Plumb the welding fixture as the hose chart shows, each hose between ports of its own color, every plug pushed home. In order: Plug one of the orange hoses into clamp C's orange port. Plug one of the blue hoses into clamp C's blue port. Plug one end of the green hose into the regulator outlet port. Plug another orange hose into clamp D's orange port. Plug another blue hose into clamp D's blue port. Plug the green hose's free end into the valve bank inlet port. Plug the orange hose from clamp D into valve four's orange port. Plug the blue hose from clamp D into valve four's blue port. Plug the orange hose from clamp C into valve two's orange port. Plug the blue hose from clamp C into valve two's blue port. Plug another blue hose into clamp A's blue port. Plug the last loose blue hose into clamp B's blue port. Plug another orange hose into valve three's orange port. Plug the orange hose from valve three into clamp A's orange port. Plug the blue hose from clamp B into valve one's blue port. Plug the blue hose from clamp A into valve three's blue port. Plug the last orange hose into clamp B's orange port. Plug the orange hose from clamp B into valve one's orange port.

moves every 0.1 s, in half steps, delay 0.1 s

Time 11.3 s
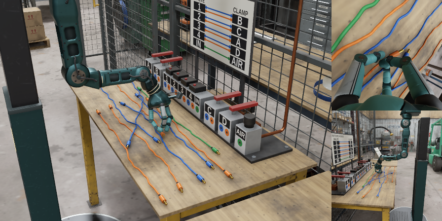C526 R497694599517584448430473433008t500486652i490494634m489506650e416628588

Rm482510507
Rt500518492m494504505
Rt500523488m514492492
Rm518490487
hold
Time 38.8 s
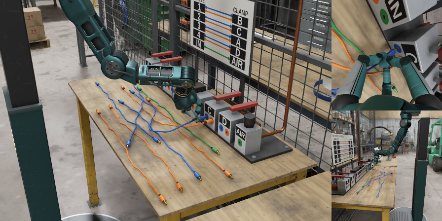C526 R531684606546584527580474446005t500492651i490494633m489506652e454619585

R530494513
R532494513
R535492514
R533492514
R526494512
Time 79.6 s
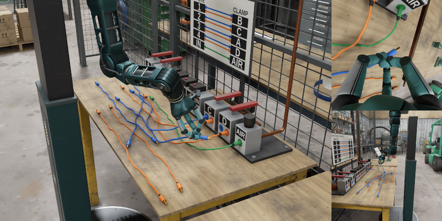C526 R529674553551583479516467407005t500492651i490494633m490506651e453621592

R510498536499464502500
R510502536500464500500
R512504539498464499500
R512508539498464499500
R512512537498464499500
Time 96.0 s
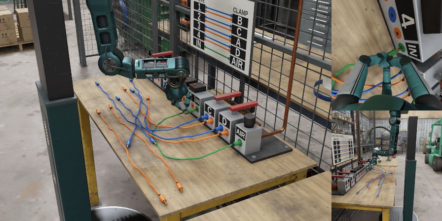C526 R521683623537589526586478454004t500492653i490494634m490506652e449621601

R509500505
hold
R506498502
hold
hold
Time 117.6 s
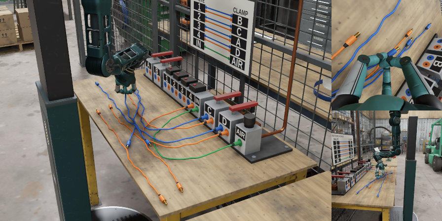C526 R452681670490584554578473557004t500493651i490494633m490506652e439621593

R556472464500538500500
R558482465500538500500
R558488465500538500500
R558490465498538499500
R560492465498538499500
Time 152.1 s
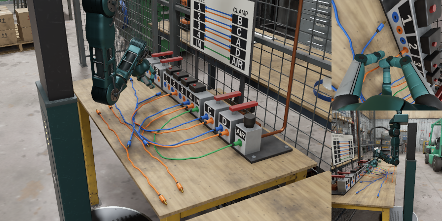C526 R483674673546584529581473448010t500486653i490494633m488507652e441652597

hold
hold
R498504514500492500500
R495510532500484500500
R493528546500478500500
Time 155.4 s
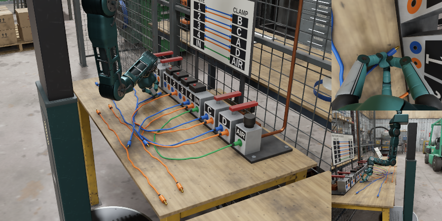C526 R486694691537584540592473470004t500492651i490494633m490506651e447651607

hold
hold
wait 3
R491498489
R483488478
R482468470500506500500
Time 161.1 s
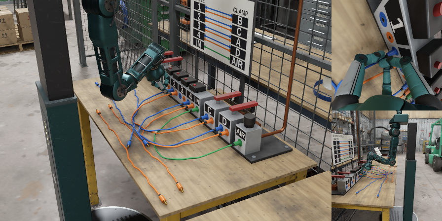C526 R499683679543585529584474453011t500486653i490494633m487508652e448651606

hold
hold
R489484503500496500500
R474468509500490500500
R461460528500482500500
R453460547500472500500
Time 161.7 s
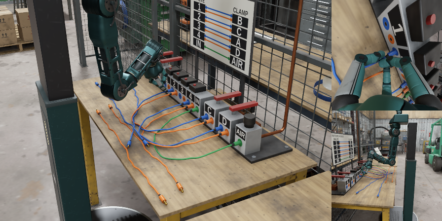C526 R495679680541585531586474457010t500486653i490494633m487507652e448651607

R449470560500466500500
R447480566502462501500
R446490570502462499500
R446494570502462499500
R446496570502462501500
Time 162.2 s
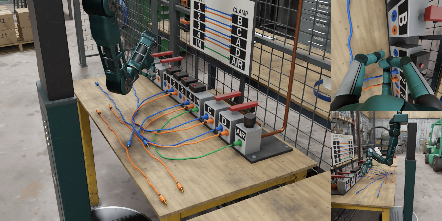C526 R480673698530585544595473487010t500486653i490494633m488507652e452649617

R448498570502462501500
R450502571502462501500
R451504567502462501500
R452506563502462501500
R456510558502462501500
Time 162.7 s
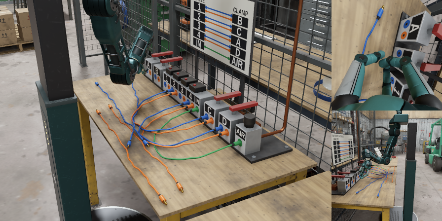C526 R466673717513584553594473520010t500486653i490494633m488507652e454645631

R462518551500462500500
R466526546500462500500
R472532538500464500500
R478538531500470500500
R485538523500476500500
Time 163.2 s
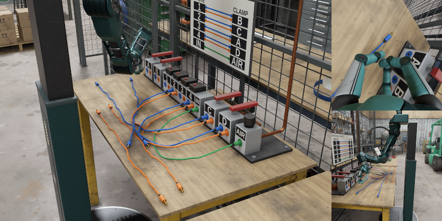C526 R456680730494584554582473551010t500486653i490494633m488507652e456639644

R489532516500482500500
R493522510500488500500
R496514505
R499506502
hold
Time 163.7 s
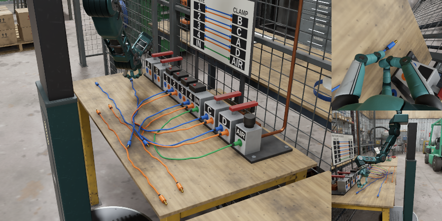C526 R454686733488584553575473560010t500486653i490494633m488507652e457635649

hold
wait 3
R497504510
R495510517500502500500
R495516524500504500500
R495522526500504500500
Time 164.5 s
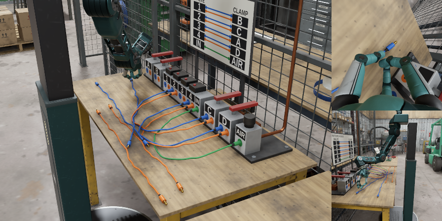C526 R453687735488584553575473560010t500486653i490494633m488507652e456634651

R496530520
R497532512500502500500
R498524506
R499512502
Rt500497501
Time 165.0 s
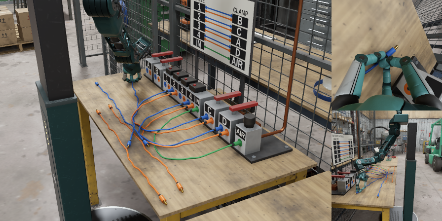C526 R452694740489584553577473558009t500488652i490494633m488507652e457630656

Rt500496501m500500501
Rt500495501
Rt500494502m500500502
R501508498t500494503m499501502
Rt500494503m498501502
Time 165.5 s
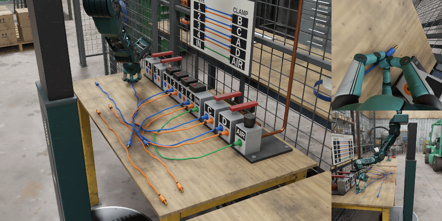C526 R452694740490584554577472558008t500487651i490494633m489506652e457630656

Rt500513497m515492490
Rt500526487m516491489
Rt500524487
Rt500520488
hold
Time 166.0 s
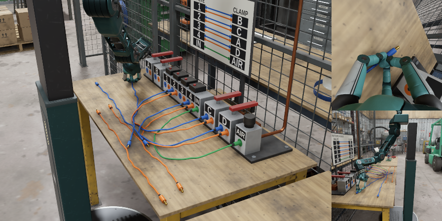C526 R452694740489584553577473558004t500492651i490494633m490506652e457630656

Rt500518489
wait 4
R502492501499506502500
R502478501499514502500
R501470502500522500500
R501474502500530500500
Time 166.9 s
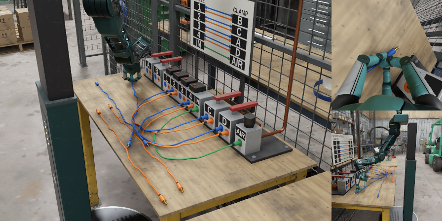C526 R452692740491584554580473554004t500492651i490494633m490506652e456631654

R501480502500536500500
R501484504500538500500
R500486506500538500500
R500490506502538501500
R501490504502540499500
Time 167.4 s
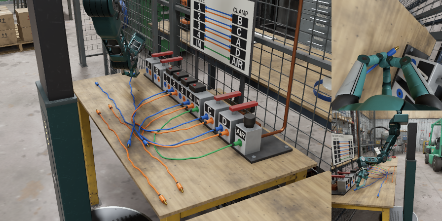C526 R453687741509584553593473526004t500492651i490494633m490506652e452635650

R503490505501540498500
R501490504500538500500
R502490507502538501500
R502492507502538501500
R502492507500538500500
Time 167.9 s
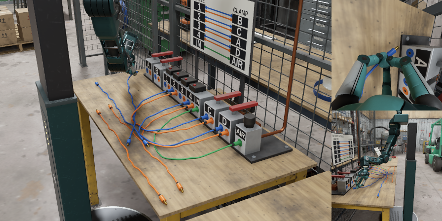C526 R454684742528584547596473491004t500492651i490494633m490506652e448637648

R502492507500540500500
R504492507500538500500
R505494506500534500500
R507496506501532498500
R508500507501526498500
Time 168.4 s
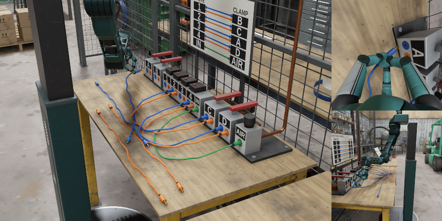C526 R456683743542584534587473459004t500492651i490494633m490506652e445635651

R510502507502518501500
R510506507500510500500
R511506505500506500500
hold
hold
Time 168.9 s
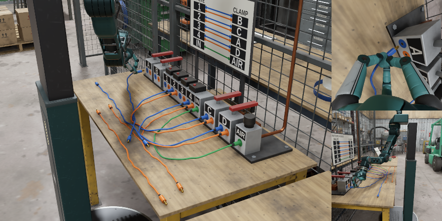C526 R458683745547584527579473445004t500492651i490494633m490506652e444633654

hold
hold
hold
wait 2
R507500504498504501500
R514500508497508503500
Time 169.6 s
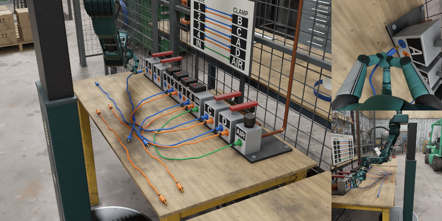C526 R459684745547584527579473445004t500492651i490494633m490506652e444633654

R516498511
R514498508
R513500506
R514498508
R514498508
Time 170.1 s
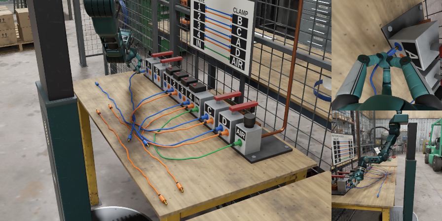C526 R463684747547585524578473443004t500492651i490494633m490506652e446631657

R518498509
R524496511
R530494513
R532496513
R533496514
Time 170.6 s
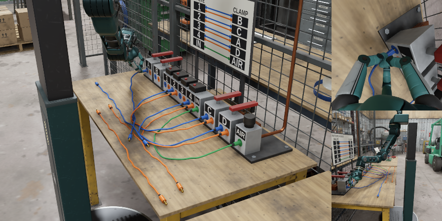C526 R465683749546585524578474443003t500494650i490494633m490506652e448628659

R533494516
hold
R516498509
R507498504
R498500499
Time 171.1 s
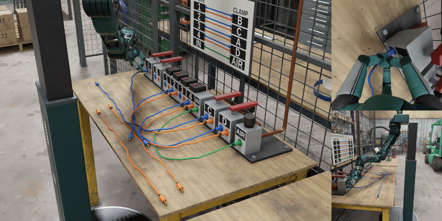C526 R466683749546586524578474443003t500494650i490494633m490506652e448627660

R493502496
R493502496
hold
R494500498m514492491
hold
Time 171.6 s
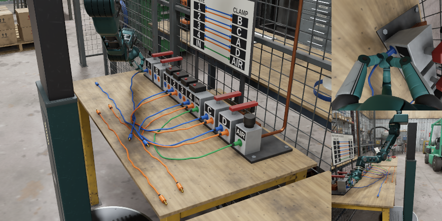C526 R466683749547585525577473443002t500494650i490494633m491505651e448629658

Rt500498499m496502500
Rt500484501m493504499
Rt500483501m490506499
Rt500492502m492504500
Rt500503501m500500502
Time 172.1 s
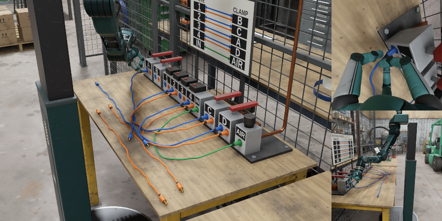C526 R465683749547585525578473443017t500480651i490494633m484509650e447629658

R504502499t500506501m504498502
Rm505497502
hold
Rt500501500
hold
hold
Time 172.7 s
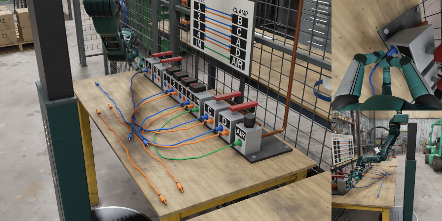C526 R465683748547585525578473443011t500486652i490494633m487507653e447629658

R487488494500496500500
R475478486500490500500
R464478481500480500500
R461482478500472500500
R459488476500468500500
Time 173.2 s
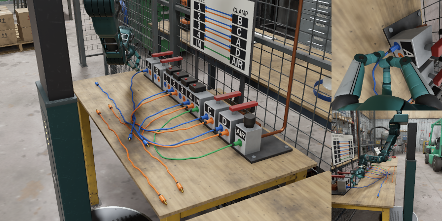C526 R459679746544585530583474452010t500486652i490494633m487507653e446632655

R459490476500466500500
R459492478500464500500
R459494478498464499500
R459496476498464499500
R461494478500464500500
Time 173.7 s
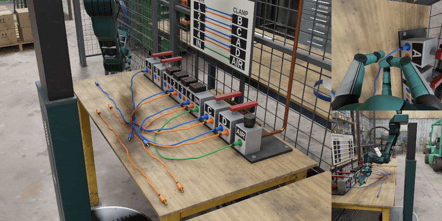C526 R448677740532585542594473481010t500486652i490494633m487507653e444637648

R463496477500464500500
R462498479500464500500
R462502479500464500500
R462502479500466500500
R463504477500464500500
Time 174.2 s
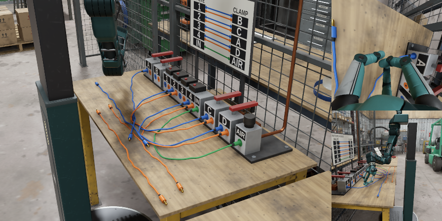C526 R437676734517584551595473514010t500486652i490494633m487507653e444640643

R463506477498464499500
R465506477500464500500
R464508479499464502500
R466512480499464502500
R466512480500464500500
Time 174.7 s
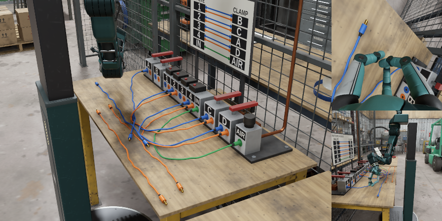C526 R426678728498584554585473545010t500486652i490494633m487507653e443642641

R466514480500466500500
R466516480500466500500
R470520481498468499500
R475520484498470499500
R482518491500476500500
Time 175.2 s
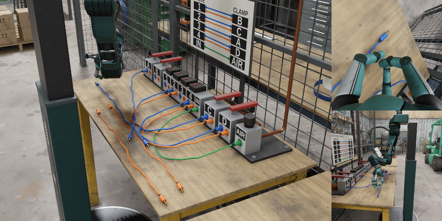C526 R417683722482584551567473569010t500486652i490494633m487507653e442642640

R485518494500482500500
R490514497500490500500
R496510501500496500500
hold
R500502500
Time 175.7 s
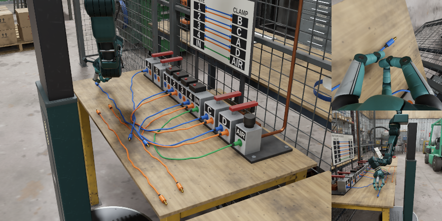C526 R414686721476584548558473576010t500486652i490494633m487507653e441641641

hold
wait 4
R492504506
R485508514
R480514519
R480522519
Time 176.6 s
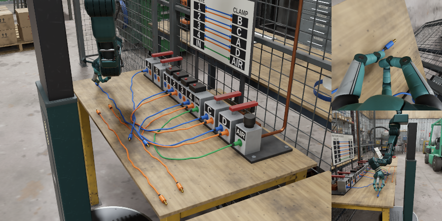C526 R412688723476584548559473576010t500486652i490494633m487507653e441640643

R485528516
R491530510
R494524505501500502500
R498514501
R501508498500500500500t500499501
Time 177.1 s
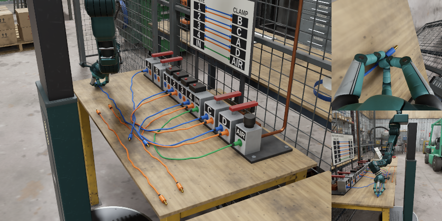C526 R409694727475584549559473576009t500487652i490494633m488507652e439638646

R501508498
Rt500498502
Rt500497502m499501501
Rt500507499m509495496
Rt500527484m518490488
hold
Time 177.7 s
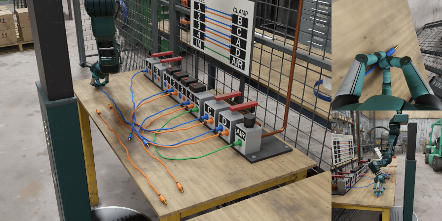C526 R409694726475583549559473576007t500489652i490494633m489506652e439638646

Rt500523485m516491489
Rt500521487
hold
Rt500520487
hold
hold
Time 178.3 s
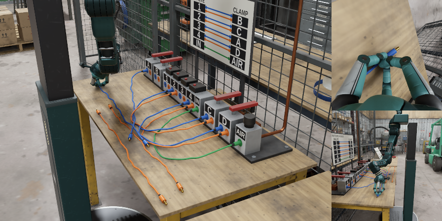C526 R409694726475584549559473576004t500493651i490494633m489506651e439638646

hold
R507486498498506499500
R515468498498512499500
R524456497500522500500
R532456491500530500500
R539458488500536500500
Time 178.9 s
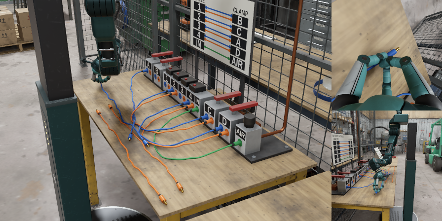C526 R413688726482584551567473569004t500493651i490494633m489506651e440640644

R544462492500538500500
R548468493500538500500
R548474493500538500500
R550480494500538500500
R550484494500538500500
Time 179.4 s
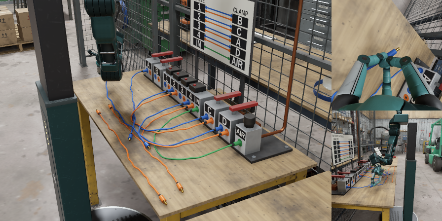C526 R426679724500584554587473541004t500493651i490494633m489506651e442644637

R550486494502538499500
R552488494501538498500
R552488494500538500500
R552490494500540500500
R554494495500540500500
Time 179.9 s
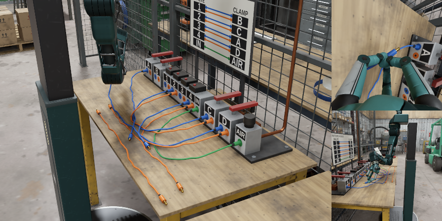C526 R440675722519584551596473508004t500493651i490494633m489506651e444645633

R554494495501538498500
R552498494501538498500
R551504496500538500500
R553512497500538500500
R555518497500538500500
